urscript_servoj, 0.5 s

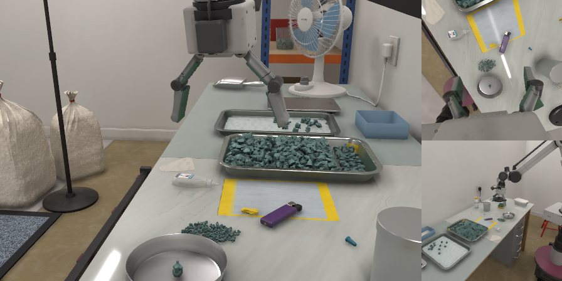R joints 46 27 131 4 83 130, 489 -455 919, 13 -3 -99, 6 -100 4, 126. Torso joints 262. Base. Camera -17 -646 1074, 87 37 -32, 39 -92 -1
servoj([0.8087, 0.4735, 2.2811, 0.0735, 1.4537, 2.2680])
rq_move(0)
set_torso([0.262])
set_base([0.000, 0.000, 0.0000])

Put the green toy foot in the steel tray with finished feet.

servoj([0.8086, 0.4762, 2.2845, 0.0734, 1.4539, 2.2680])
set_torso([0.209])
